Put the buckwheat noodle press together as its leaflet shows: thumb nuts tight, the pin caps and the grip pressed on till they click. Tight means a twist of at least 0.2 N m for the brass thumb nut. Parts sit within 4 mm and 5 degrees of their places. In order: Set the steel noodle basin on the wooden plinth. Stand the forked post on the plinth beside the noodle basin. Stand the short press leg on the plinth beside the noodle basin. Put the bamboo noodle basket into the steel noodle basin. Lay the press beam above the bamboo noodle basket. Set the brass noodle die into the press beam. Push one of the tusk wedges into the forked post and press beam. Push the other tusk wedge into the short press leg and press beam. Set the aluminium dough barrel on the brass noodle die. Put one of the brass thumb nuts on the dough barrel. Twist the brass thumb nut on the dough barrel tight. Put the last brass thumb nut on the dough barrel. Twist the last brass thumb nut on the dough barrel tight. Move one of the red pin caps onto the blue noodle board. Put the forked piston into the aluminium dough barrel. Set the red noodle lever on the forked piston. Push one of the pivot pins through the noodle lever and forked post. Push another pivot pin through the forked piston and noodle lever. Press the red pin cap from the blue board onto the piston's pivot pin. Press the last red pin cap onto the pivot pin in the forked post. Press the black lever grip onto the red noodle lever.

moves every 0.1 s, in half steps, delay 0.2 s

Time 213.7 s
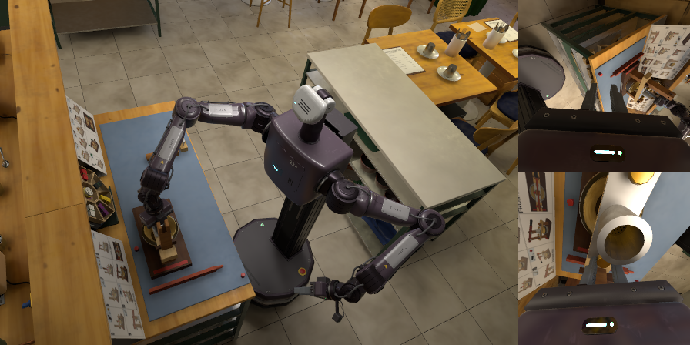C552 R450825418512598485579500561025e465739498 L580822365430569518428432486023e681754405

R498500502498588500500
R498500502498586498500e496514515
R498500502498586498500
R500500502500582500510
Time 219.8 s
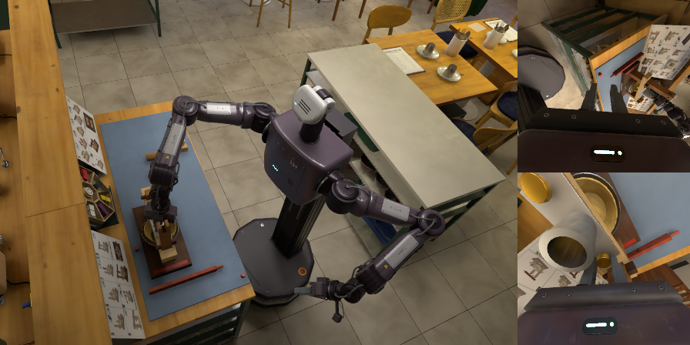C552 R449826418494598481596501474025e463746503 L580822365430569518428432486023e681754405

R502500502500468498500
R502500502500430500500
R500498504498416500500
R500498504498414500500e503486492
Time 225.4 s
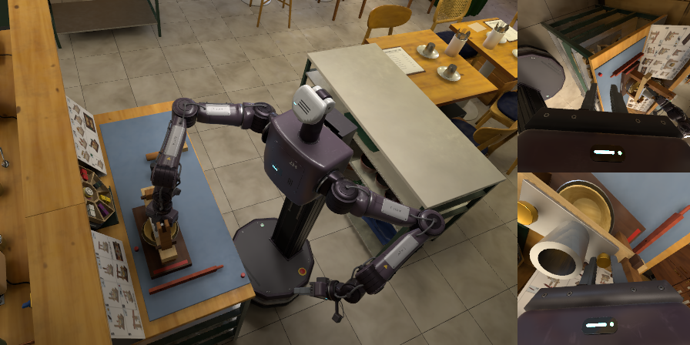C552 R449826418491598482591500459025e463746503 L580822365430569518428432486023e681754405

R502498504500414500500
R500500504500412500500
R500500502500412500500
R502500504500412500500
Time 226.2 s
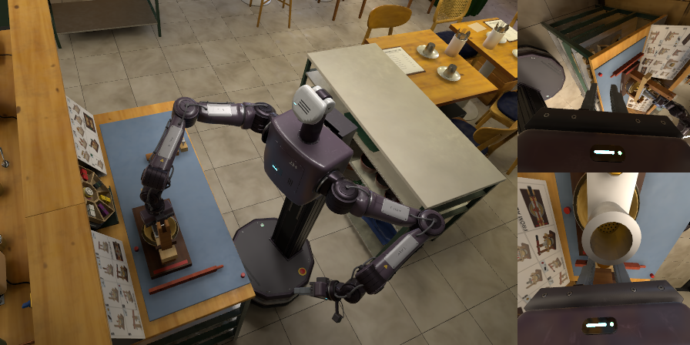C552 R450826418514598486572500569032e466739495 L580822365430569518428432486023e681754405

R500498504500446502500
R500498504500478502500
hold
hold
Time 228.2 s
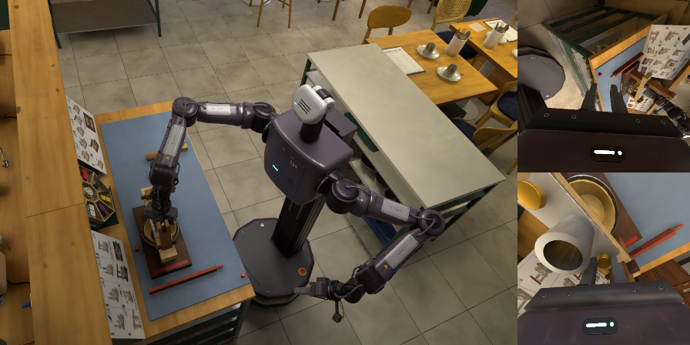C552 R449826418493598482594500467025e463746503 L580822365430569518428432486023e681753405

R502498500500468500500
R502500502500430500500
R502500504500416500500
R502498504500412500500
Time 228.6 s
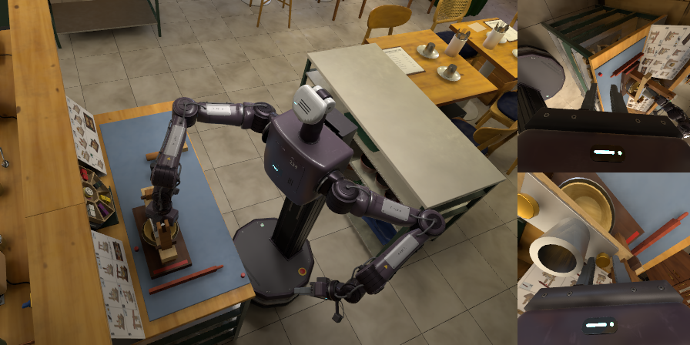C552 R450826418497598481599500484032e463745503 L580822365430569518428432486023e681753405

R502498504500412500500e505482479
R502498502500412500500
R502498502500412500500
R502500504500414500500
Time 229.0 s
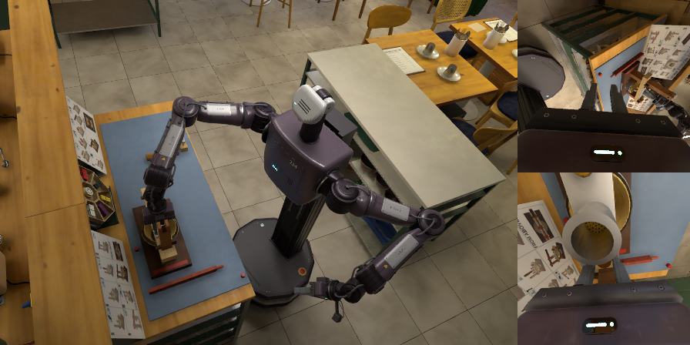C552 R450826418510598483587500549032e465742499 L580822365430569518428432486023e681753405

R503500506498414500500e518476449
R500498504498418500484
R500496504500446500500
R500498504500484500500
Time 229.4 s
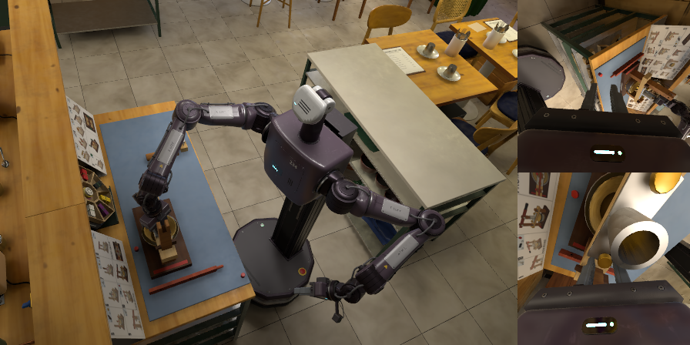C552 R450826418518598492539500592032e468737490 L580822365430569518428432486023e681753405

R499500504500532500500
R498500500498570500500
R498500500498586500500
R498500500498588500500
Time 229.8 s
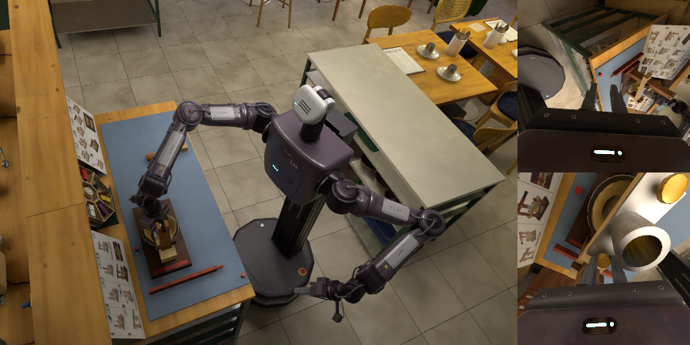C552 R450826418517598490554500584025e467739493 L580822365430569518428432486023e681753405

R498500500500588500500
R498500500500590500500e493516525
R498500500500590500500
R498500502500588500500
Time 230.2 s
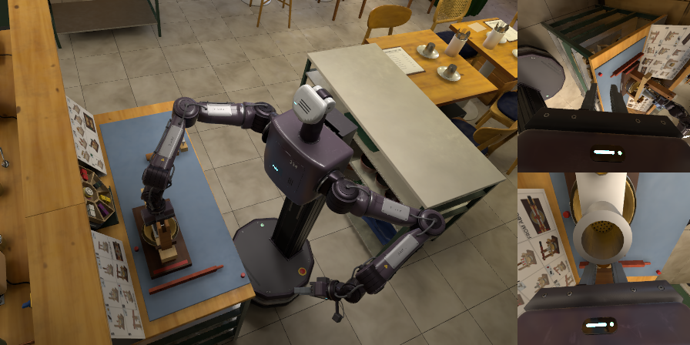C552 R450826418506598481595500532025e464743501 L580822365430569518428432486023e681754405

R499500504500588500500
R500500504498582498510
R502500504500552498507e501504492
R502500504500520498500
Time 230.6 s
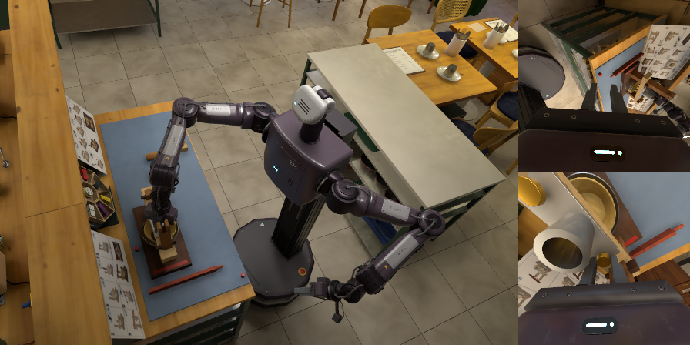C552 R449826418493598481595500468025e463747503 L580822365430569518428432486023e681754405

hold
R502498504500494500500
R502498504502458500500
R502498502500420500500
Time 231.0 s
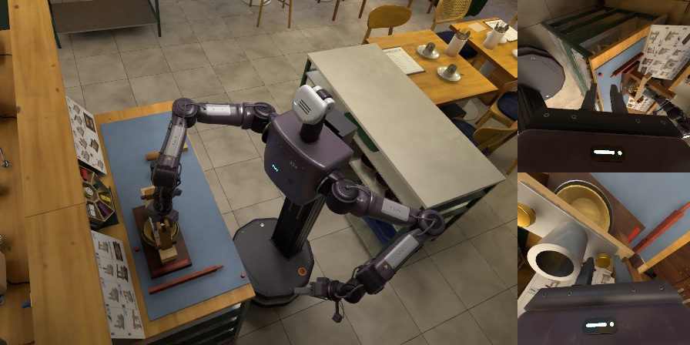C552 R450826418492598481592500462032e463747503 L580822365430569518428432486023e681754405

R500498502500404500500e503484492
R500500504500402500500
R502498502500402500500
R504498503500408500468
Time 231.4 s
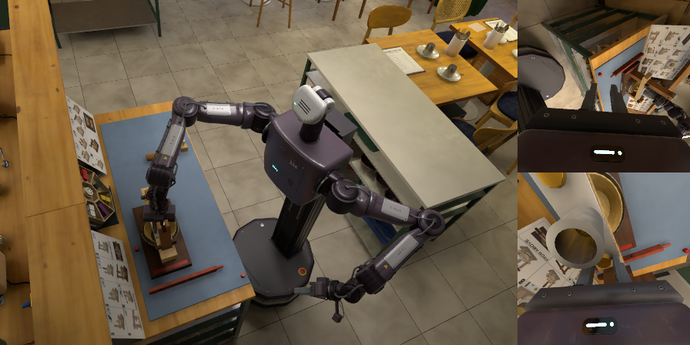C552 R450826418506598481596500528032e464744502 L580822365430569518428432486023e681754405

R502498504500444500500
R500498504498482500500
R500500504
R500500504500500500500
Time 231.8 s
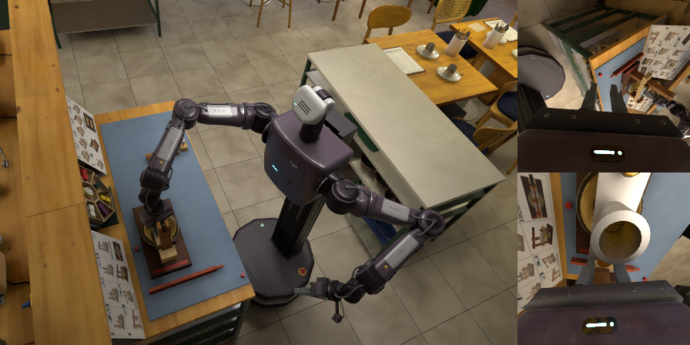C552 R450826418513598485575500566032e465742497 L580822365430569518428432486023e681754405

hold
hold
hold
hold
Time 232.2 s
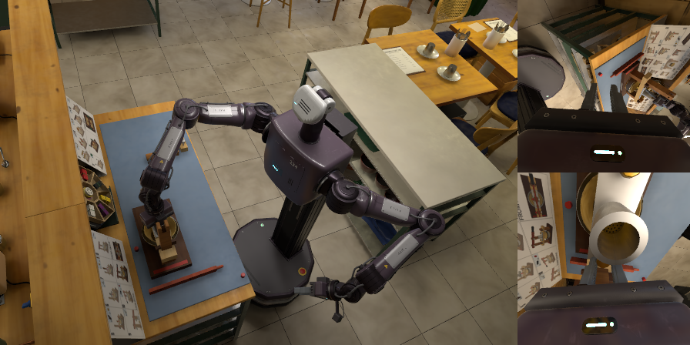C552 R450826418513598485575500566024e465742497 L580822365430569518428432486023e681754405

R498500502500510500500e501496496
R498500502500520500500
R498500500500524500500
R498500500500524500500
R498500500498524502500
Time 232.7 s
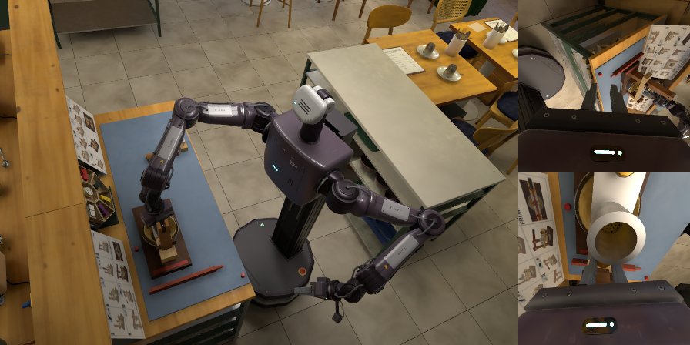C552 R450826418512598484580500560025e465742498 L580822365430569518428432486023e681754405

R500500500498526502500
R498500500500526500500
R498500500500524500500
R498500500498516500500
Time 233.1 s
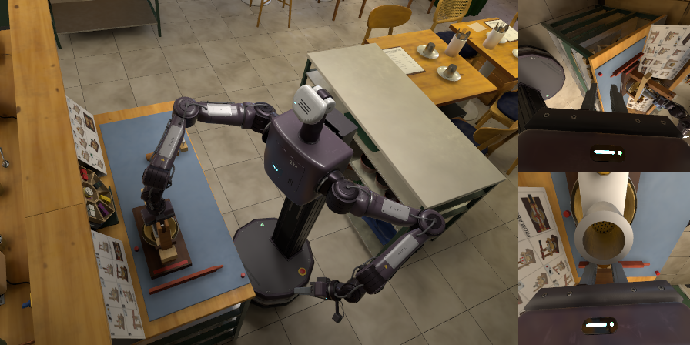C552 R450826418509598482589500545025e464743500 L580822365430569518428432486023e681754405

hold
hold
R498500500500502500512
hold
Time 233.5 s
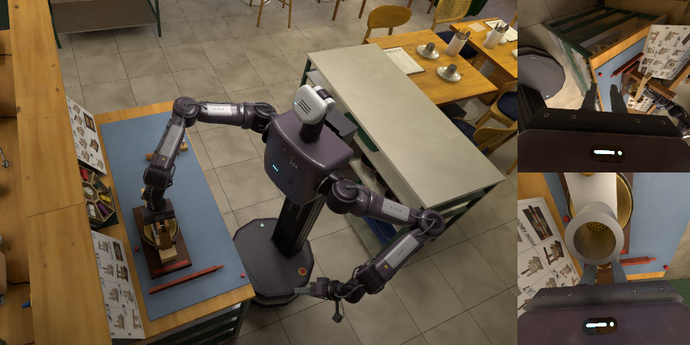C552 R450826418507598482593500537024e464743501 L580822365430569518428432486023e681754405

R500500502
hold
hold
hold
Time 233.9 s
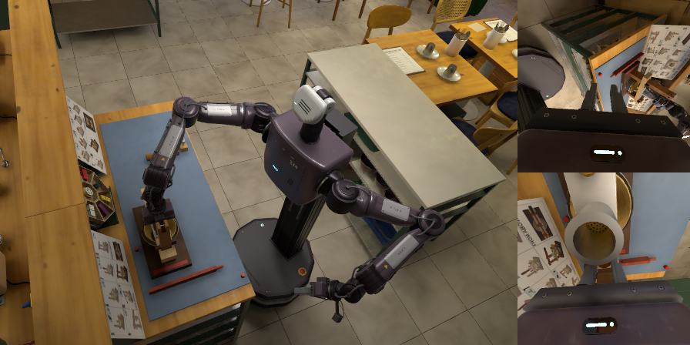C552 R450826418507598482593500537035e464743501 L580822365430569518428432486023e681754405

R500494504
R499474506
R499452510
R498438512e507456507
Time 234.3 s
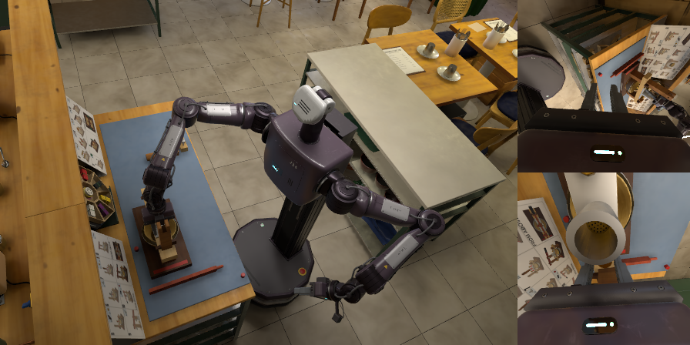C552 R450826418507598482593500537037e464742501 L580822365430569518428432486023e681754405

R496432515500498500495e511444505
R494426517500488504500e515440504
R485428526503476506500e521434504
R460442549503468508500e520440514
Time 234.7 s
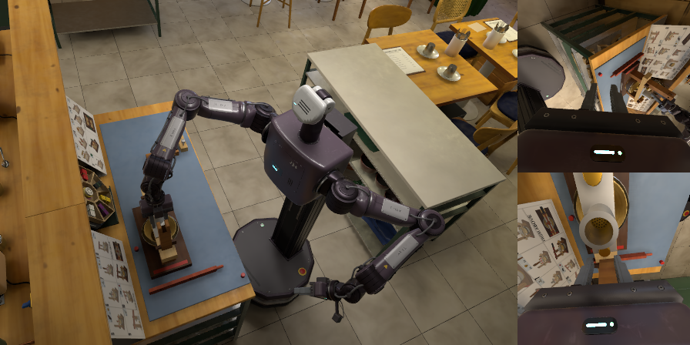C552 R449812420507598482592501538037e466731504 L580822365430569518428432486023e681754405

R437464574503464508500
R424486588505462507500
R420500590505462507500
R420512588505460507500
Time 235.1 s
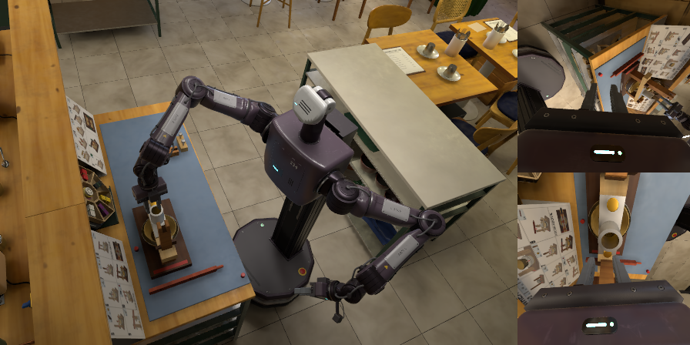C552 R439801432506599486580504560032e469722509 L580822365430569518428432486023e681754405

R424524584507460509500
R431544579507460509500
R440562570507460507500
R453580556507460505500e483546490
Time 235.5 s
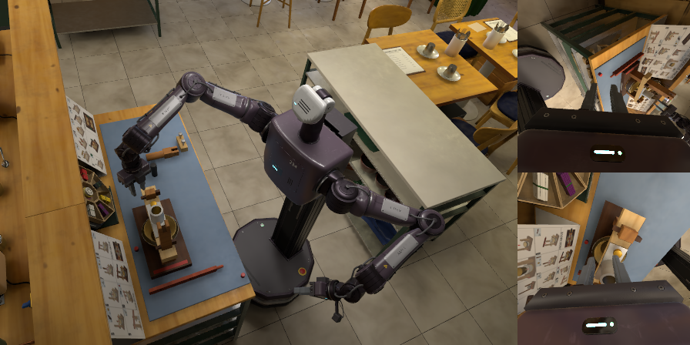C552 R421805451503600491558505582032e468724513 L580822365430569518428432486023e681754405

R465590541507462505500e480560488
R479584527507468505500e484556488
R490568515506474503500e490544487
R497550508504482503500e493536489
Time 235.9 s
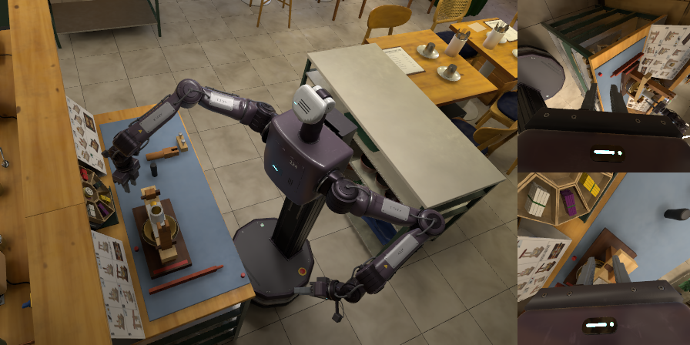C552 R411823462502600497531502595032e465735511 L580822365430569518428432486023e681754405

R500532504502488502500e495528495
R502516504e498516496
Re501500494
hold
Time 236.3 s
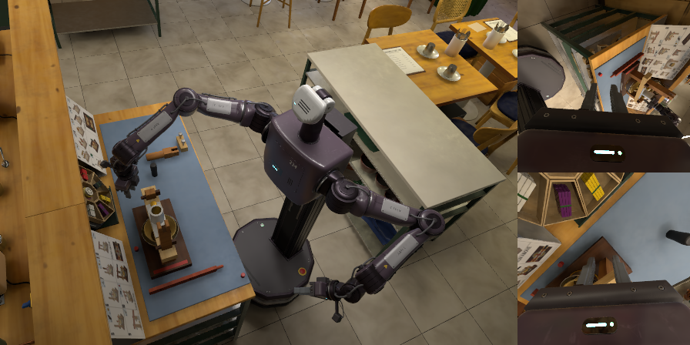C552 R410833463500600500519500598032e463740510 L580822365430569518428432486023e681753405

hold
B500500501
B500500511
B500501527
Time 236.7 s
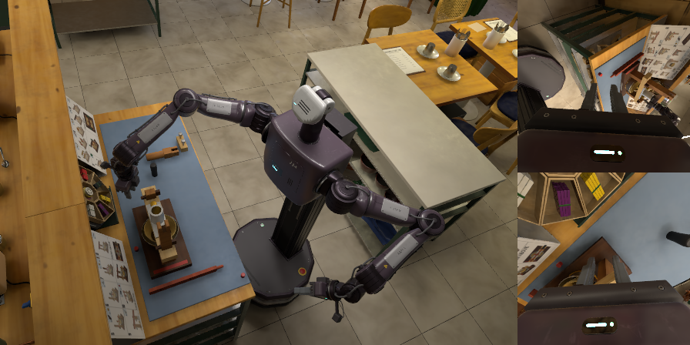C552 R410834463500600500519500598032e464740510 L580822365430569518428432486023e681754405

R502498500 B500501544
B500501555
B500500559
B500500555
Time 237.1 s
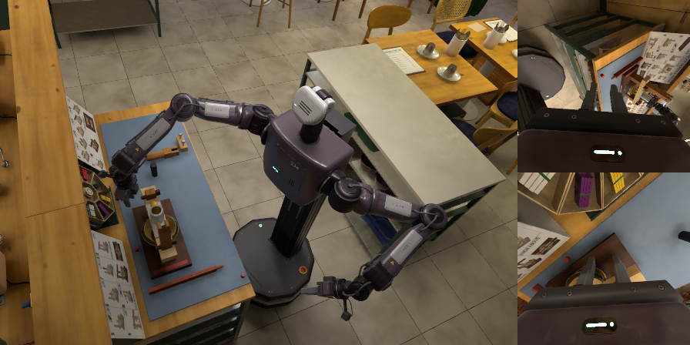C552 R412834446500600500509500600032e461740494 L592822365429570511430432479023e690754417

B500501545
B500501529
B500500512
hold
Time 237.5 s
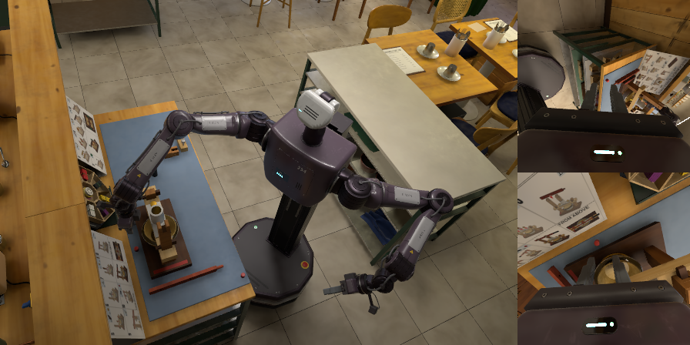C552 R421834419500600501493499600032e461740476 L610822367428569500434432468023e698754432

hold
hold
hold
hold
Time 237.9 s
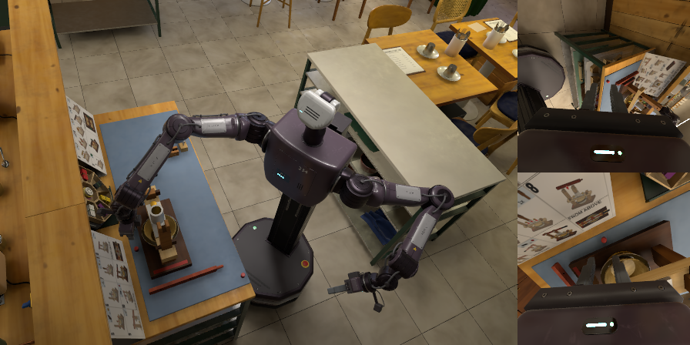C552 R421834417500600501492500600032e461740476 L611822367428569499434432468023e698754432

R500522502
R499546504e499536488
R499562504e497546490
R499564504e501550488
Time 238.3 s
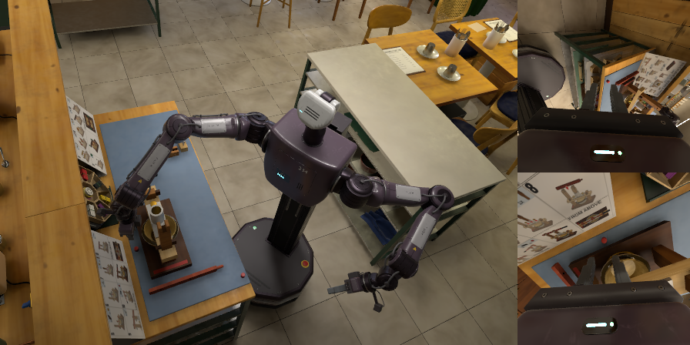C552 R421837417500600501492500600032e461743475 L611822367428569499435432468023e698754432

R500552502e501544488
R502534502
R502516502
hold
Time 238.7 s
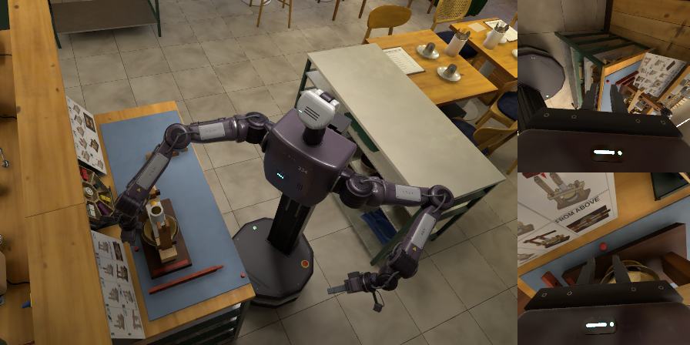C552 R421850417501600501492499600032e461752474 L611822367428569499434432468023e698754432

hold
R500516502
R500536502
R500544502
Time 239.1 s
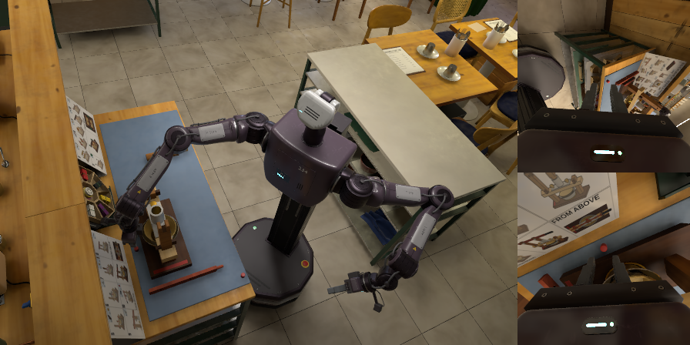C552 R421851417500600500492500600032e461753473 L611822367428569499435432468023e698754432

R499546504
R500546504
R502544502
R500538502
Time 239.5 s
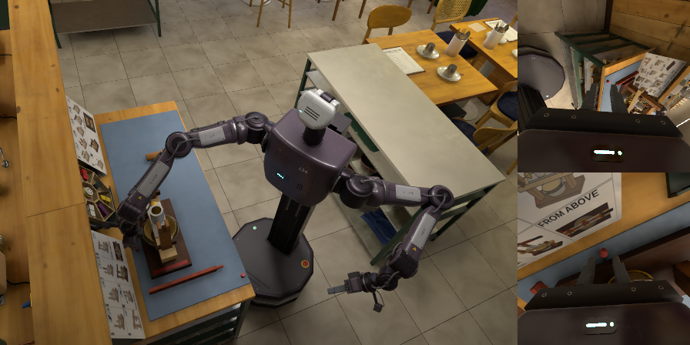C552 R420862417501600501492499600032e462760470 L611822367428569499434432468023e698754432

R500530502
R500514502
hold
R502498504
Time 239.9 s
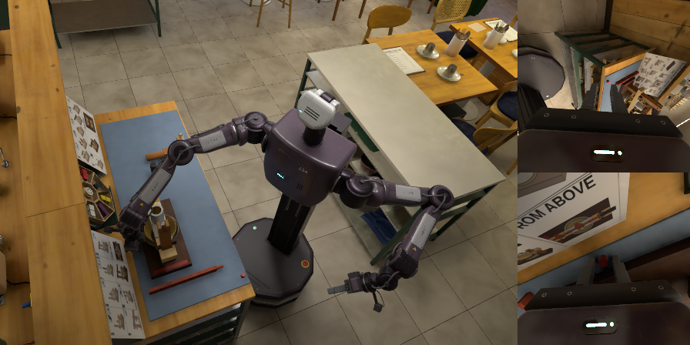C552 R420870417500600501492500600032e464764467 L611822367428569499434432468023e698754432

R502498504498500500468
hold
hold
hold
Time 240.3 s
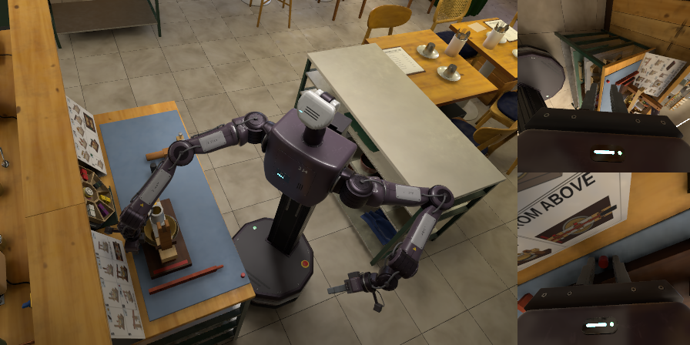C552 R421870418500600500492500600032e463764469 L611822367428569499435432468023e698754432

hold
hold
R500500502
hold
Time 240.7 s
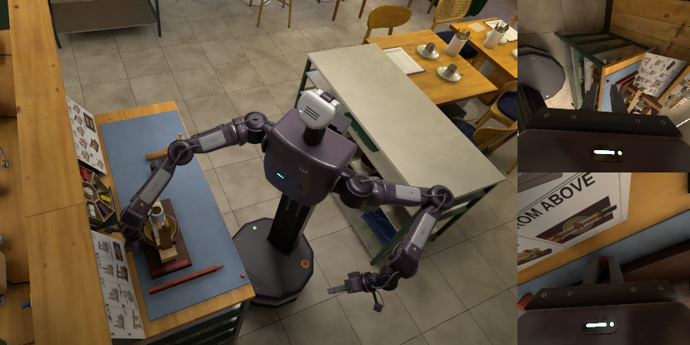C552 R421870417500600500492500600017e463764468 L611822367428569499434432468023e698754432

hold
R502474502
R502450502
R500434504
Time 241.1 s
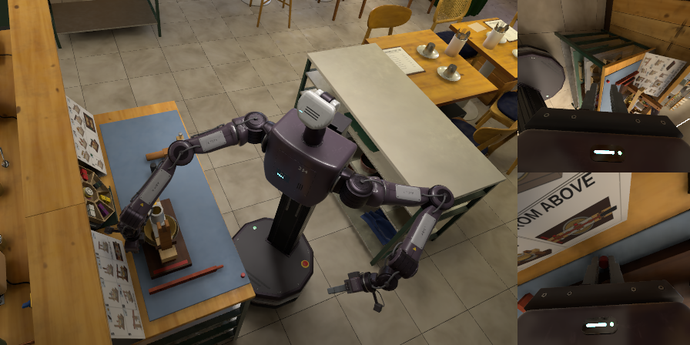C552 R421869417500600500492500600017e463763469 L611822367428569499434432468023e698754432

R502428504
R504412503502504500500
R506396503502506500500
R508384503500504500500e498438516
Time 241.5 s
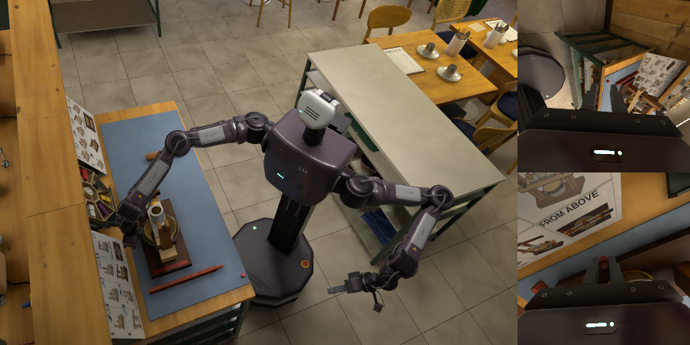C552 R421854417500600500493500600017e460753474 L611822367428569499435432468023e698754432

R510380503500506500500e502434516
R517378504500508498500
R521378504502506498500e511440509
R525378503502506500500e519428504
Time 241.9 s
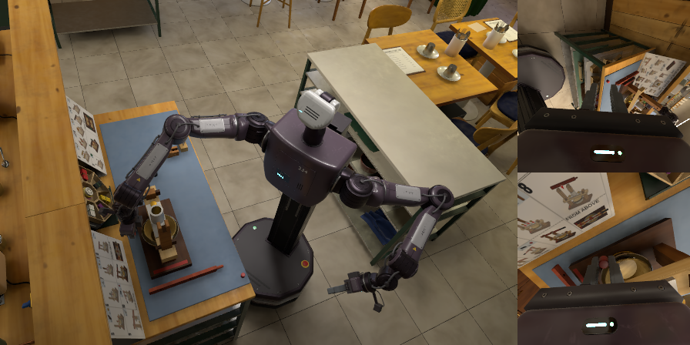C552 R422829417500600500498500600017e460739480 L611822367428569499435432468023e698754432

R531380502500508500500e527416503
R541384503500508500500e535412504
R549386504500508500500e539416505
R563396506500508500500e541422509
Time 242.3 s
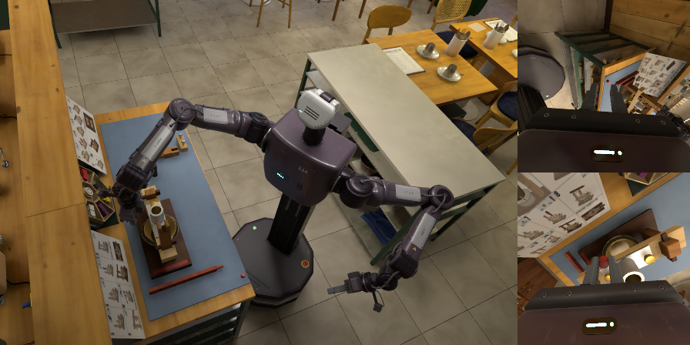C552 R428802418500600499503501600017e465721483 L611822367428569499434432468023e698754432

R577408507502508498500e546426514
R594426507502508498500e543438521
R606448507500508498500e536454528
R614480508500508500500e518476530
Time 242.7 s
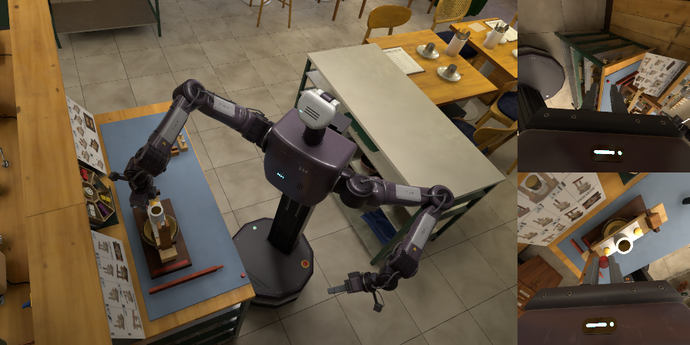C552 R444780418500600500509500600017e474705489 L611822367428569499435432468023e698754432

R618508508500508500500e499496524
R610540507500508498500e486514514
R597566506500508498500e478524503
R581588506500508498500e474532489
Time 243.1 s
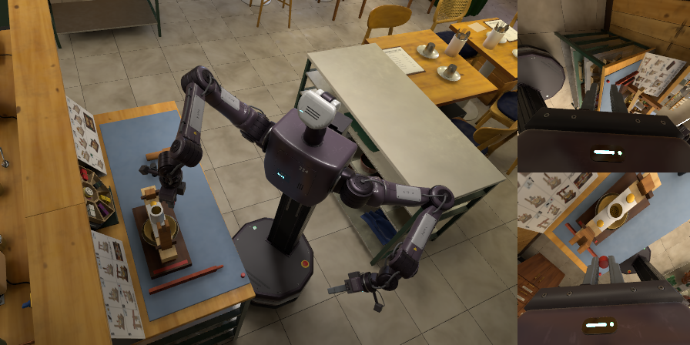C552 R469777420499600500516500599017e476702495 L611822367428569499435432468023e698754432

R569602504500506498500
R555610503498506498500
R543614503498508498500
R531616504498508498500
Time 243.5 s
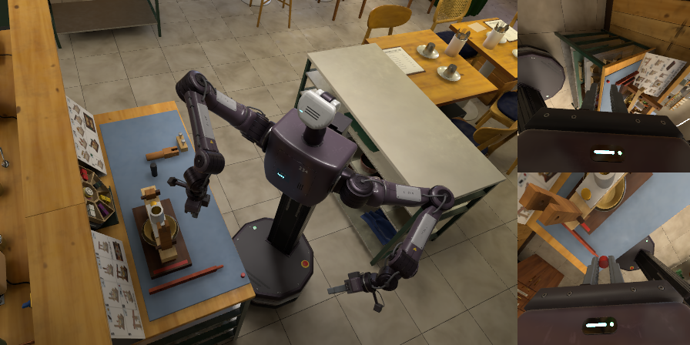C552 R486798421499600501521499598017e470710490 L611822367428569499434432468023e698754432

R525618505498506498500e472570455
R521620504498506500500e474574455
R514620502498506500500e482572454
R510620503e485584458
